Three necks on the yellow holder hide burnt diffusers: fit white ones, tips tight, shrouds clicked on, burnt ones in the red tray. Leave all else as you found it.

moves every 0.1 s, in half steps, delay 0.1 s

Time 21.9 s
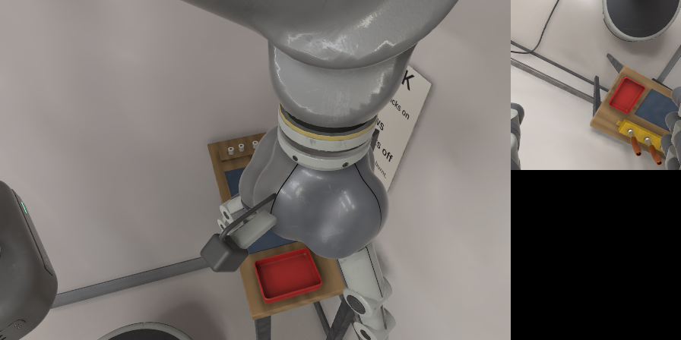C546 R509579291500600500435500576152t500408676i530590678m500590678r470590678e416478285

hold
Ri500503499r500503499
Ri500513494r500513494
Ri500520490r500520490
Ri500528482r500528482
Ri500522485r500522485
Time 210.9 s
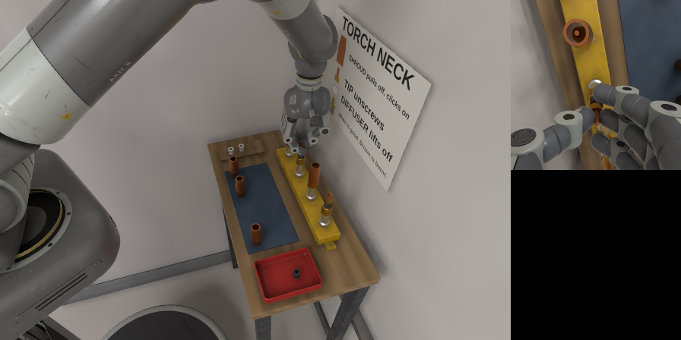C546 R526646414500600500400500498003t500487675i530505676m500513679r470506676e484516348

hold
hold
hold
R494488499500510500500
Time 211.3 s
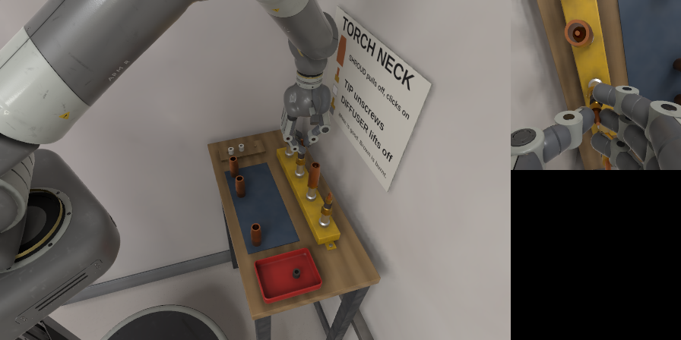C546 R526644414500600500400500498003t500487675i530505676m500513679r470506676e483516348

R486482497499522502500
R473498491500540504500
R461520487500558504500
R457528487502568505500
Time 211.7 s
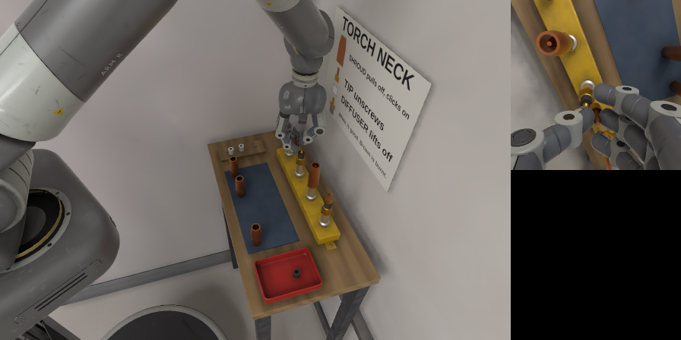C546 R521643413498600500402498521003t500487675i530505676m500513679r470506676e481513348

R452530487503572506500
R452532484504574505500
R453532485502574504500
R451538486504574505500
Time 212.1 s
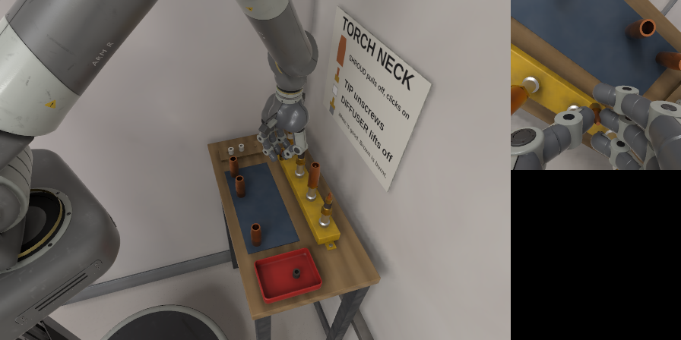C546 R512650410495600504424494564003t500487675i530505676m500513679r470506676e478510350

R452548487505570503500
R464568486503556502500
R475586491503538502500t500505498m500490496
R487582495502518501500
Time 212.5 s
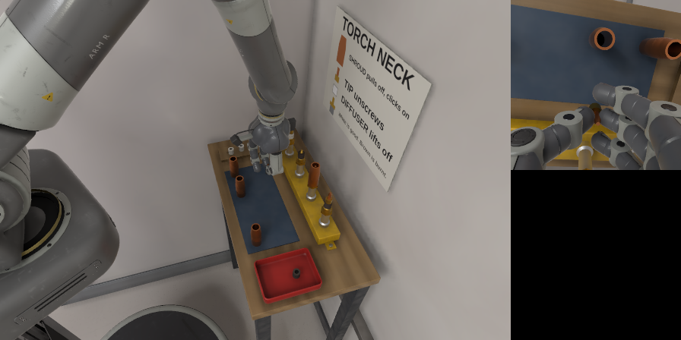C546 R503661408496600509465490593003t500487675i530505676m500513679r470506676e476510355

R497564498
R500540500
R498524499500500500500
R500510500
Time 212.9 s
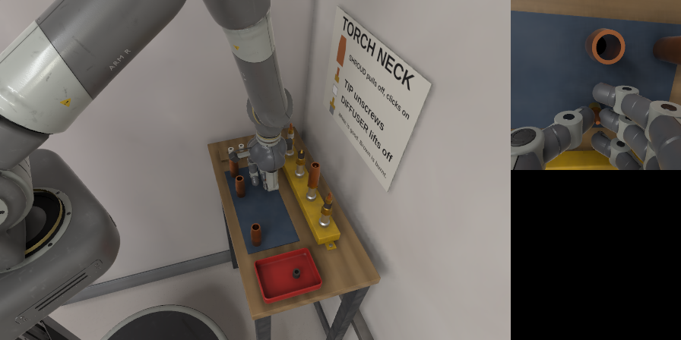C546 R501676407496599510473490596003t500487675i530505676m500513679r470506676e480519360

hold
R500500500
hold
Rt500504499m500492497
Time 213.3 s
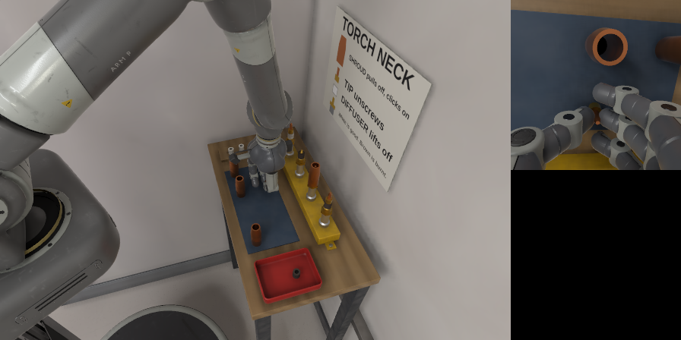C546 R501677407496599510473490596003t500487675i530505676m500513679r470506676e480521361

Rt500501500m500497499
R500500500500498500500t500499500i500501500m500501500r500501500
Rt500498500i500503500m500502500r500503500
Rt500497500i500504500m500503500r500504500
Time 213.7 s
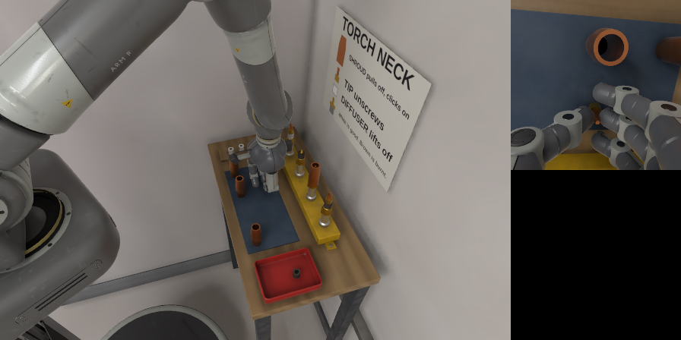C546 R501677407496599510472490596005t500486676i530506676m500514679r470506676e480520361

Rt500495500i500505500m500504500r500505500
R500500500500502500500t500493500i500510501m500505499r500509501
Rt500496500m500503499
R500496500t500497500i500508501r500507501
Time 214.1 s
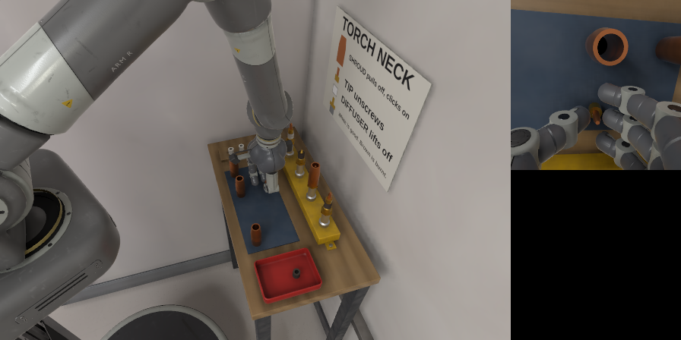C546 R501677407496599510473490596015t500481676i530513677m500518678r470513676e480521361

R500480500t500494500i500509501m500505500r500509501
R500460500
R500434500
R503414499
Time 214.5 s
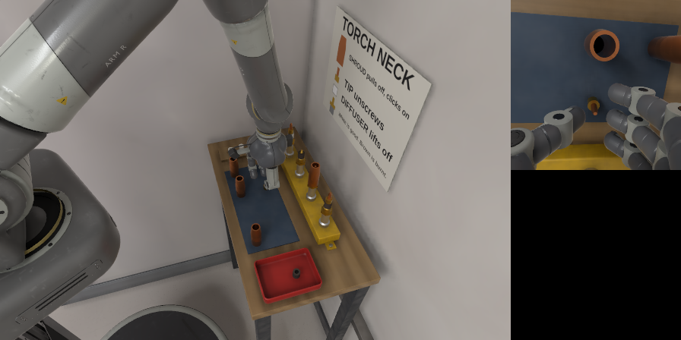C546 R501671407497599510473489596024t500475676i530522678m500523678r470522678e479517359

R521406507498500499500i500501500
R543412513494500499500
R571434522491500500500
R590462528489500499500
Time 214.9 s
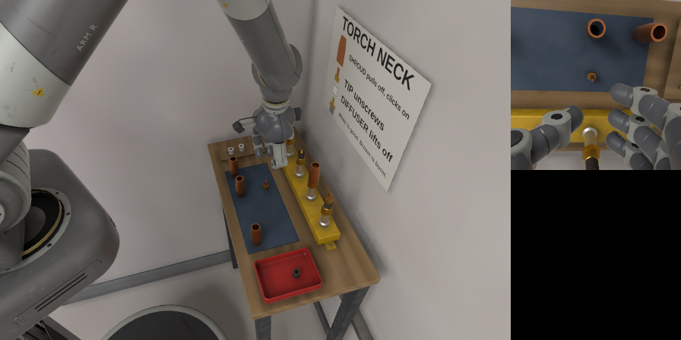C546 R508651409498600508473492596027t500474676i530524678m500524678r470524678e472506353

R588492527488500498500
R573516521490500497500
R543528513495500497500
R516532504t500504500i500496500m500496500r500497500
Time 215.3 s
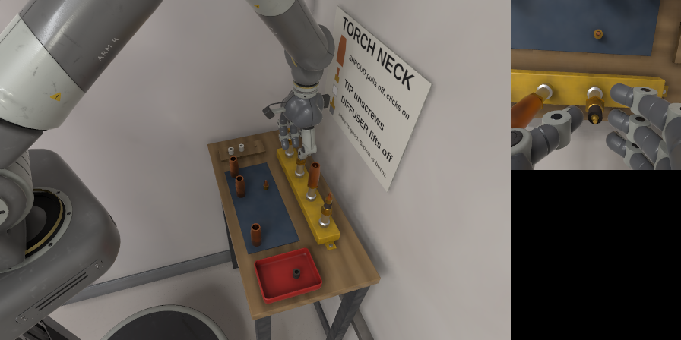C546 R525651414499600500473500596027t500474676i530524678m500524678r470524678e477514358

R502520501i500495500m500495500r500496500
R500506500501498498500t500504500m500495500r500496500
Rt500504500i500495500m500495500r500496500
Rt500504500i500495500m500495500r500496500
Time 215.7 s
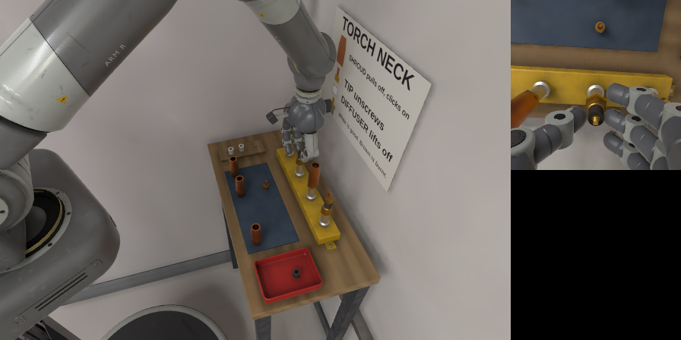C546 R526654414500600500473500596019t500477676i530520678m500520678r470520678e478517360

Rt500504500r500496500
Rt500499500i500501500m500499499r500501500
Rt500502499i500500499m500498499r500500499
Rt500505498i500499499m500496498r500499499
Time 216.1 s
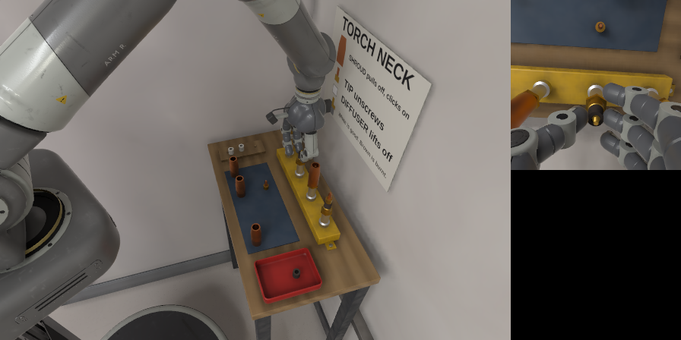C546 R526654414500600500472500596015t500479676i530516678m500518678r470517678e478517360

Rt500506497
R500500500500502500500t500506498i500498500
Rm500495499
Rt500504499r500499500
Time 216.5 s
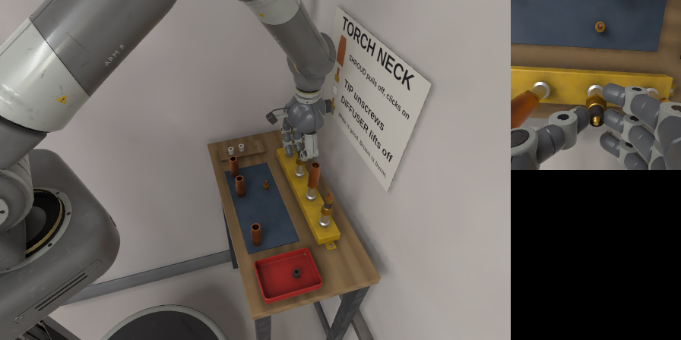C546 R526654414500600500473500596013t500482675i530515677m500518678r470516677e478517360

Rm500494498
Ri500499500
R500496500r500499500
R500480500
R500460500
R500432500m500494498
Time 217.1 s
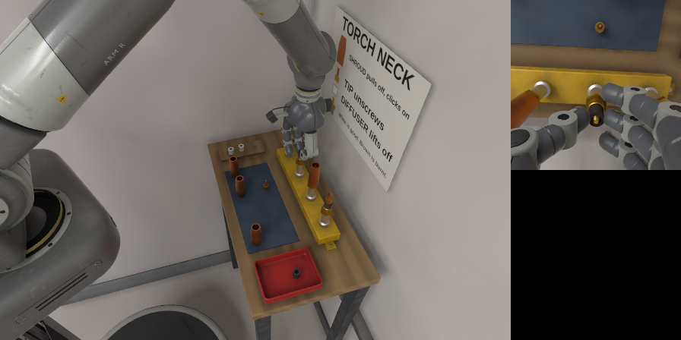C546 R526652414500600500473500596013t500482675i530514677m500518678r470515677e478516360

R498412495
R494410474
R488426447
R483470421
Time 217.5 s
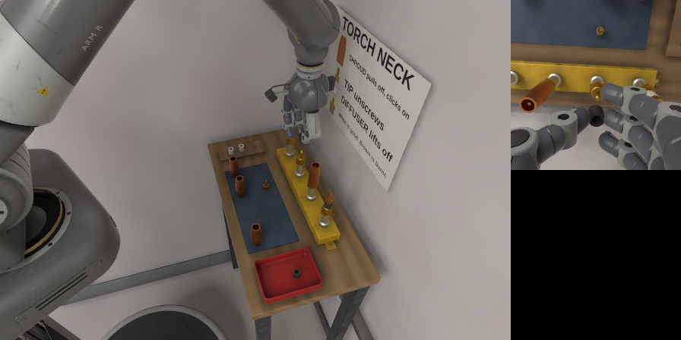C546 R525635412500600500473500596013t500482675i530513677m500518678r470515677e472506354

R477514407
R476540404
R478548405
R476548404
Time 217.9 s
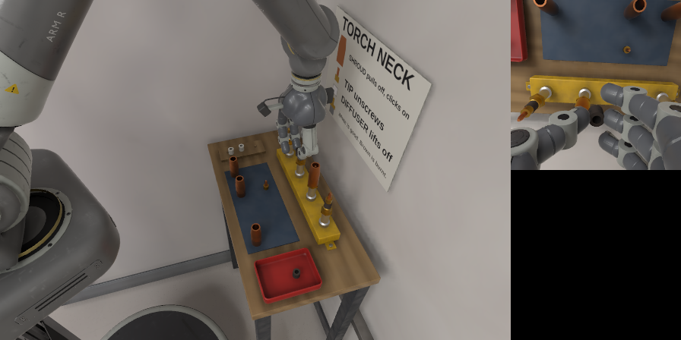C546 R521635393500600500473500596013t500482675i530513677m500518678r470515677e468498344

R476548404
R477548402
R477548402
R476548404
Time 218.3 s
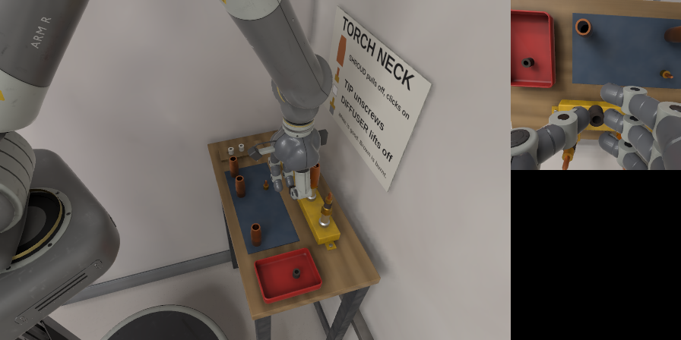C546 R516646372500600500473500596013t500482675i530513677m500518678r470515677e470497336

R475548406
R476548404
R477550407
R480552417
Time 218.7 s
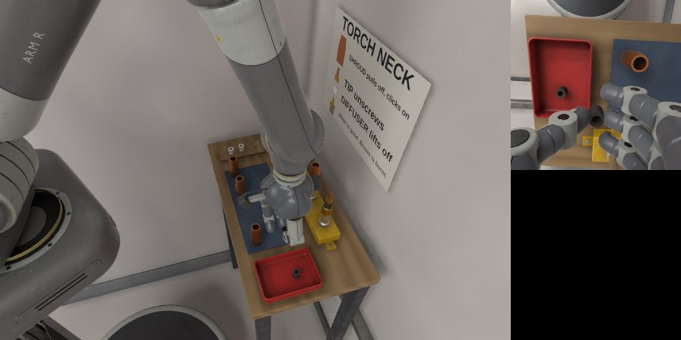C546 R510657350500600500473500596013t500482675i530513677m500518678r470515677e474499328

R485552434
R492546461
R495536484
R498520496
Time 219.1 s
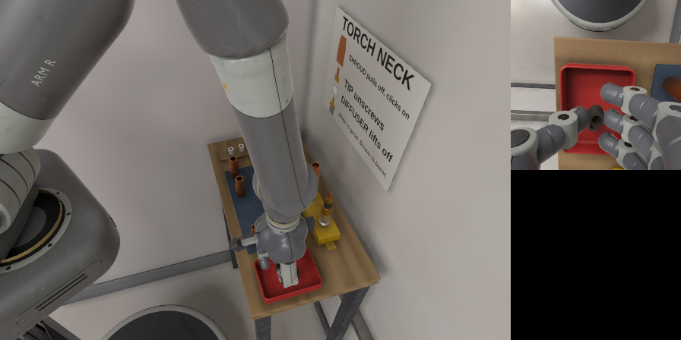C546 R507668336500600500473499596013t500482675i530513677m500518678r470515677e481505323

hold
hold
hold
R502508501
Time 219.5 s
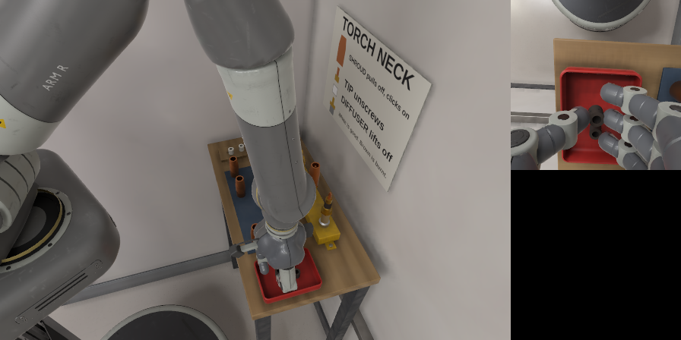C546 R507671335500600500473500596013t500482675i530513677m500518678r470515677e482507324

R502520501
R500528500
R500530500
R500524500
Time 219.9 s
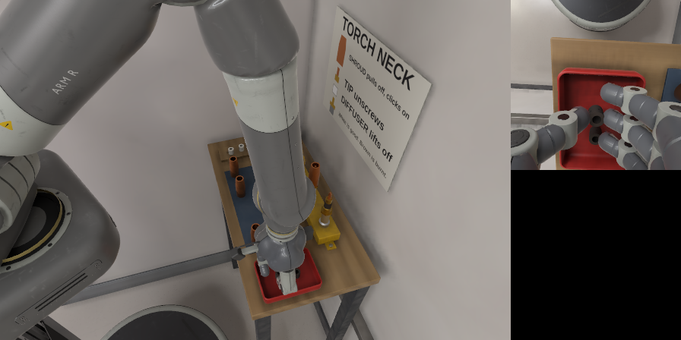C546 R507675335500600500473500596013t500482675i530513677m500518678r470515677e485510325

R500516500
R500508500
hold
Rm500493497
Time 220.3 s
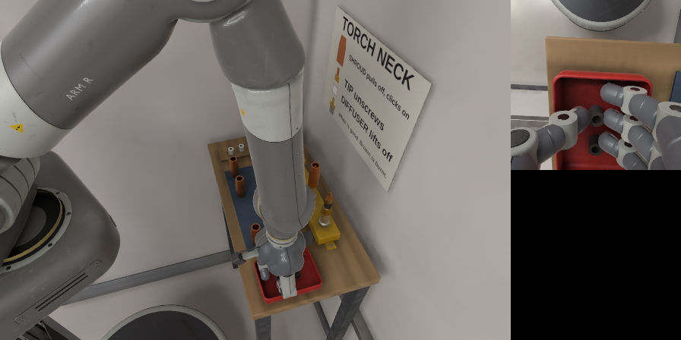C546 R507679335500600500473500596013t500482675i530513677m500518678r470515677e487513327

hold
Rt500503499m500495498
R500500500500498500500t500501500m500498500
Rt500499500i500501500m500501500r500501500
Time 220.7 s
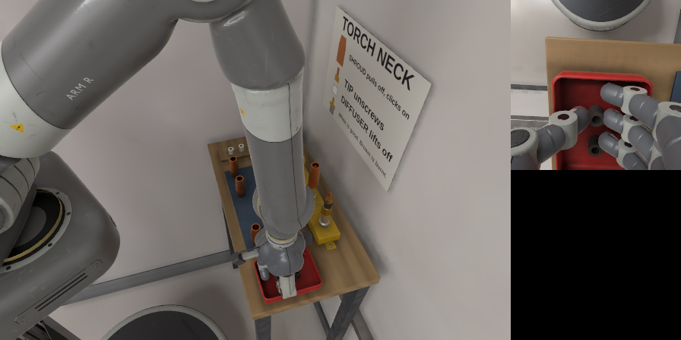C546 R507679335500600500473500596013t500482675i530513677m500517678r470515677e487513327

Rt500498500i500503500m500502500r500503500
R500496500t500496500i500504500m500503500r500504500
R499480502500502500500t500495500i500505500m500504500r500505500
R498460503t500495501i500507501m500505500r500506501
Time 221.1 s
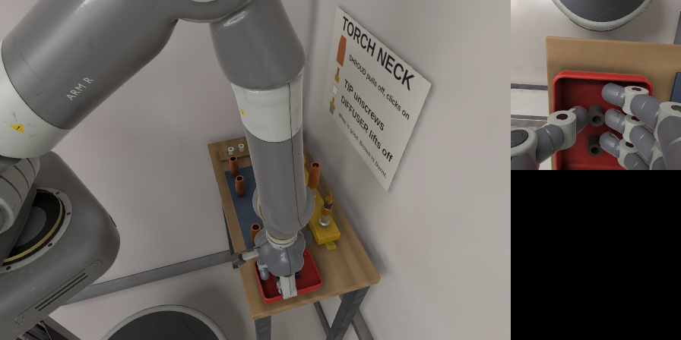C546 R507678335500600500472500596017t500480675i530516677m500520678r470517677e487513327

R497434514i500507501r500505501
R492420530m500502500r500504501
R487430559t500498500
R481450586499502502500
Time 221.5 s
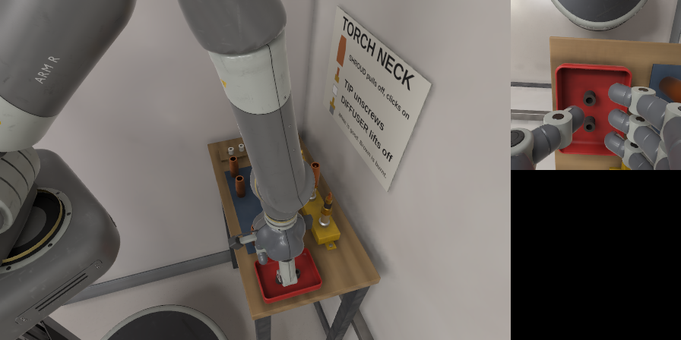C546 R506665339500600500473500596026t500475676i530523678m500524678r470522678e478502325

R479472603
R476490608499502502500
R474496607500504500500
R474498607
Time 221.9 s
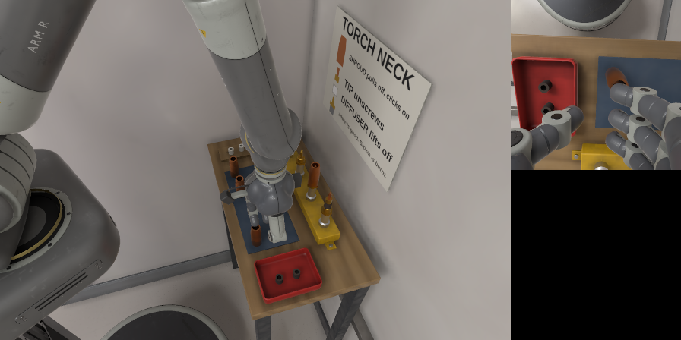C546 R502658360500600499475501597027t500474676i530524678m500524678r470523678e471498337

R476498608
R476498608500502500500
R474496607
R474496607502502501500
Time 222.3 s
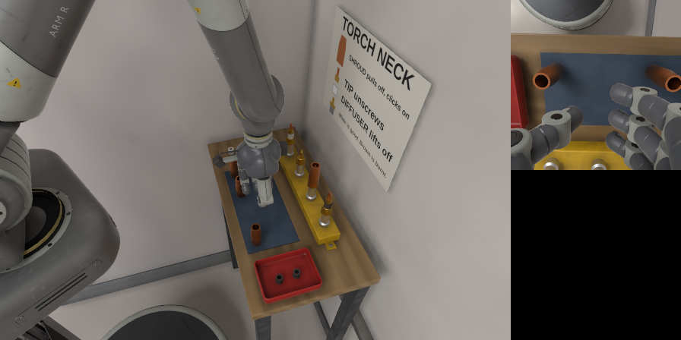C546 R496657384500600499477501597027t500474676i530524678m500524678r470523678e466500352

R477498606502502501500
R477498606500502500500
R476496608500502500500
R474496607503502499500
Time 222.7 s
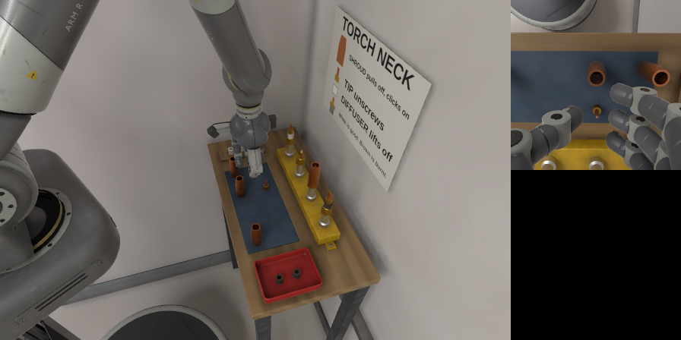C546 R491657405499600499478501598027t500474676i530524678m500524678r470523678e462504364

R476498608503502499500
R477500606500502500500
R477510606500502500500
R476524599503502499500
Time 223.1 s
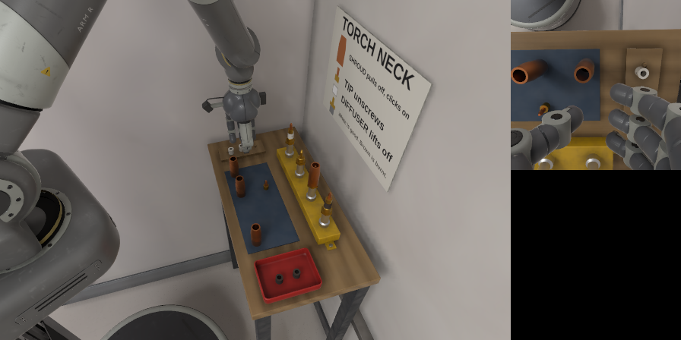C546 R486656429499600499480501598027t500474676i530524678m500524678r470523678e458511376

R482548572503502499500
R491566543
R498562520
R500544504
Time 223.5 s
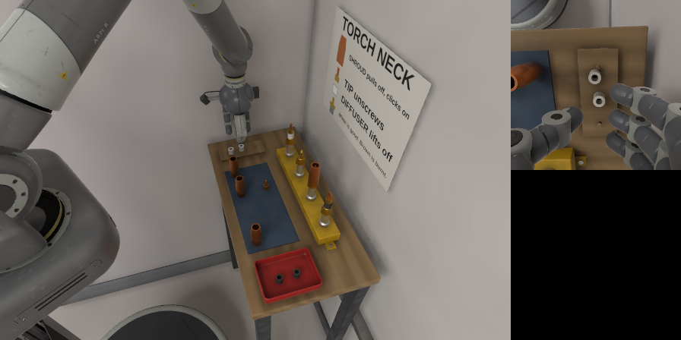C546 R481664448499600499482501598027t500474676i530524678m500524678r470523678e456523388

R499520497
R501504498
hold
hold
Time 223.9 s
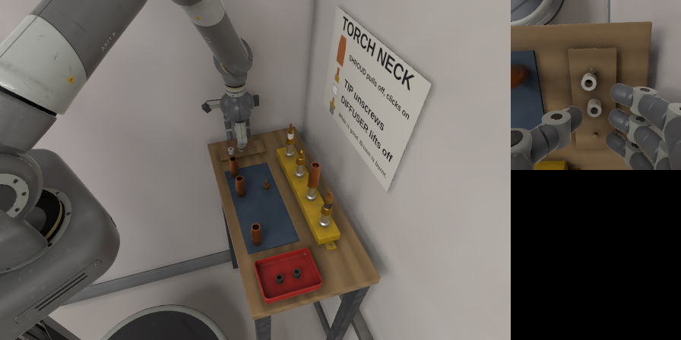C546 R481672449500600500482500598027t500474676i530524678m500524678r470523678e457528390

R501512498
R502526497
R504530498
R503524499t500504500i500496500m500495500r500496500
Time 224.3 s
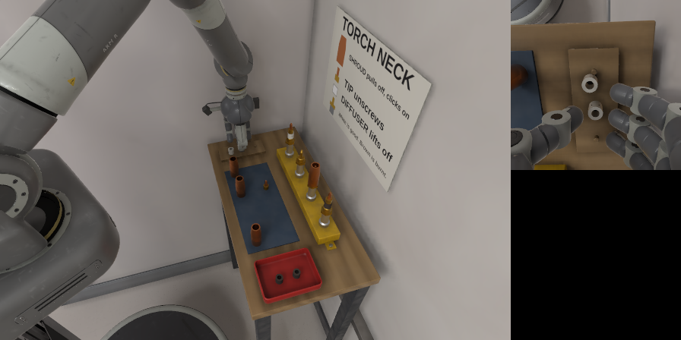C546 R481675449500600500481500598027t500474676i530524678m500524678r470523678e458529390

R500512500t500505500i500495500m500494500
R498504499500498500500i500495500m500494500r500495500
Rt500505500i500495500m500494500r500495500
Rt500505500i500495500m500495500r500495500
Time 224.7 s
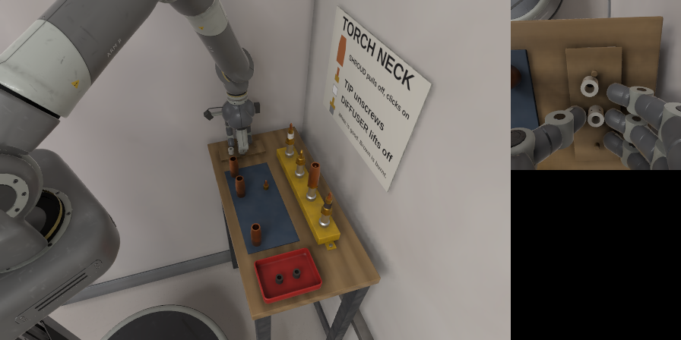C546 R481678449500600500481500598019t500478676i530520678m500519679r470520678e459532391

Rr500496500
Rt500502500i500500499m500498499r500501500
Rt500504498i500500499m500496498r500500499
R500502500500502500500t500505497i500499499m500495497r500500499
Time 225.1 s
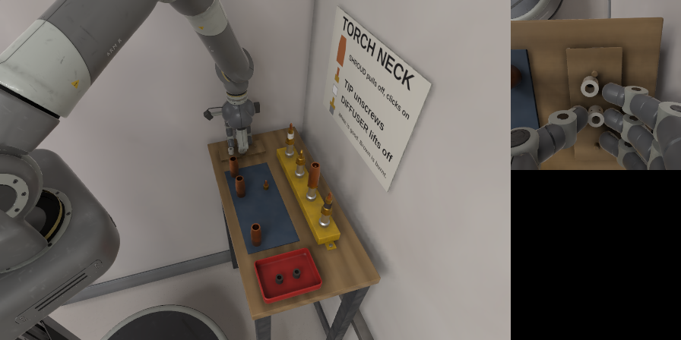C546 R481678449500600500481500598015t500480676i530515678m500518679r470516678e459532391

R500500500
Rt500506498i500497500m500493498r500497500
Rt500505499
Rr500498500
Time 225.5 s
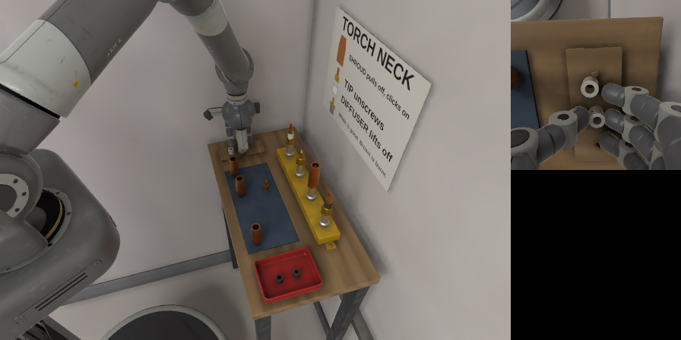C546 R481678449500600500481500598014t500482675i530514677m500518678r470515677e459532391

Rm500492498
hold
R500498500
R500482500
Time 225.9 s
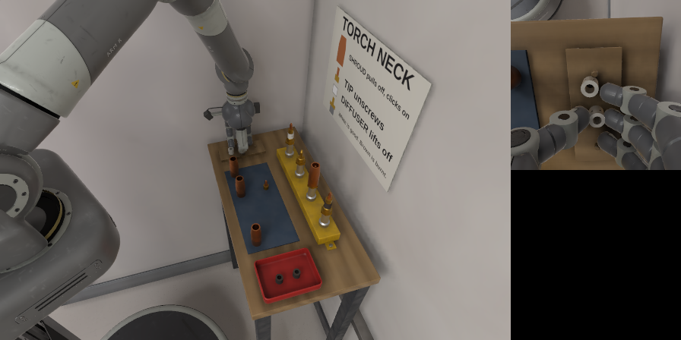C546 R481678449500600500481500598014t500482675i530513677m500518679r470514677e458532391

R500462500
R501436498
R504416498
R512404491
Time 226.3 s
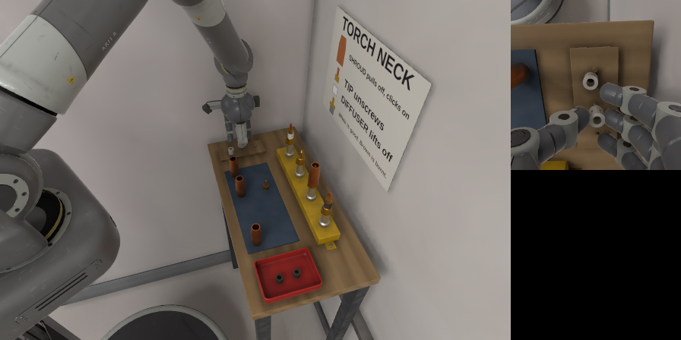C546 R481672449500600500481500598014t500482675i530513677m500518679r470514677e457526389

R527404481
R548418465
R563436453
R574458443
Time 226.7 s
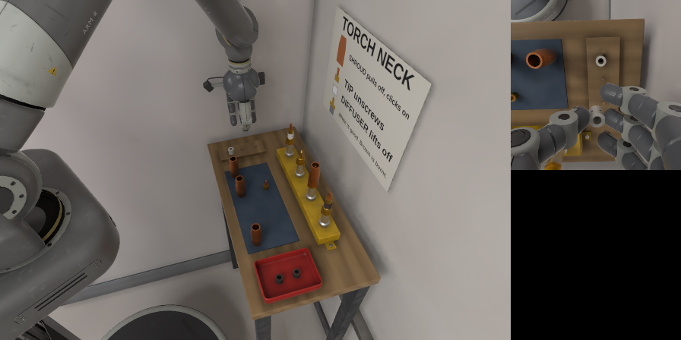C546 R487650444500600500481500598013t500482675i530513677m500518679r470514677e457513379

R581472438
R584478437
R584478437
R582478436
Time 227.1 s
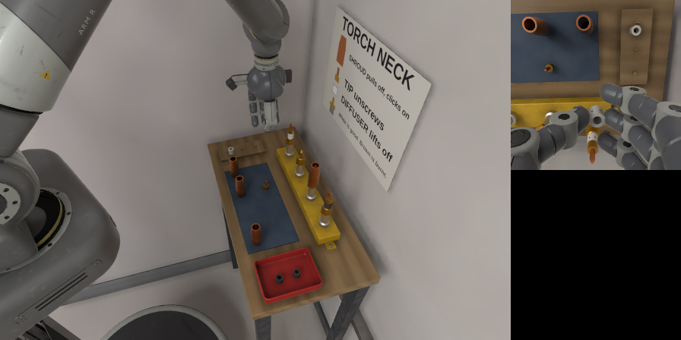C546 R504642431500600500481500598013t500482675i530513677m500518679r470514677e463508369

R579482437
R570502445i500499500m500491497r500499500
R557522456
R533532475
